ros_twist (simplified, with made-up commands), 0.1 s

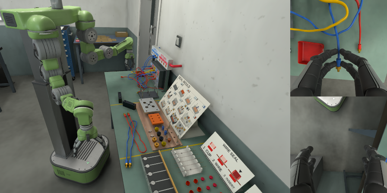R 406 -419 52, 0 0 -100, 82 57 0, 126, tips 18 -74 147, 18 74 147, -18 74 147, -18 -74 147. L 285 604 104, 10 -13 -99, -84 -55 -1, 2, tips 19 9 148, 18 -9 148, -18 -11 146, -18 11 147. Base. Camera 787 -938 756, -17 83 -52, 97 24 6

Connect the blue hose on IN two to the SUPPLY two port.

right_twist: {linear: {x: 0.000, y: 0.000, z: 0.000}, angular: {x: 0.00, y: 0.00, z: 0.00}}
right_gripper: {position: 0.126}
right_thumb: {thumb_x: 0.000, thumb_y: 0.000, thumb_z: 0.000}
right_index: {index_x: 0.000, index_y: 0.000, index_z: 0.000}
right_middle: {middle_x: 0.000, middle_y: 0.000, middle_z: 0.000}
right_ring: {ring_x: 0.000, ring_y: 0.000, ring_z: 0.000}
left_twist: {linear: {x: 0.021, y: 0.038, z: 0.080}, angular: {x: 0.30, y: 0.10, z: -0.62}}
left_gripper: {position: 0.000}
left_thumb: {thumb_x: 0.000, thumb_y: 0.000, thumb_z: 0.000}
left_index: {index_x: 0.000, index_y: 0.000, index_z: 0.000}
left_middle: {middle_x: 0.000, middle_y: 0.000, middle_z: 0.000}
left_ring: {ring_x: 0.000, ring_y: 0.000, ring_z: 0.000}
cmd_vel: {linear: {x: 0.000, y: 0.000}, angular: {z: 0.00}}
